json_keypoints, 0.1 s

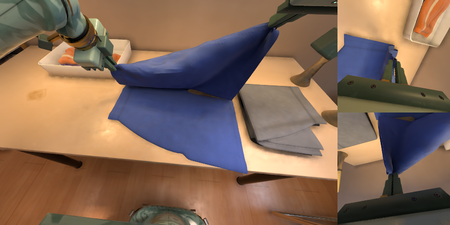R 576 -197 294, 77 1 -64, -1 100 0, 2. L 589 225 154, 47 -1 -88, 88 2 47, 9. Base. Head 5 55. Camera 253 6 388, 57 5 -82, 9 -100 0
{"right": {"points": [483.2, -197.9, 371.0, 575.7, -207.6, 294.4, 575.5, -186.0, 294.4]}, "left": {"points": [532.9, 226.0, 259.8, 601.6, 225.3, 160.3, 576.1, 224.6, 147.0]}, "base": [0.0, 0.0, 0.000], "head": [0.089, 0.961]}

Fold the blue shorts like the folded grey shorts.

{"right": {"points": [483.2, -197.9, 371.1, 575.7, -206.9, 294.5, 575.5, -186.9, 294.5]}, "left": {"points": [532.9, 226.0, 259.9, 600.3, 225.3, 159.7, 577.5, 224.7, 147.7]}, "base": [0.2, -0.1, 0.000]}
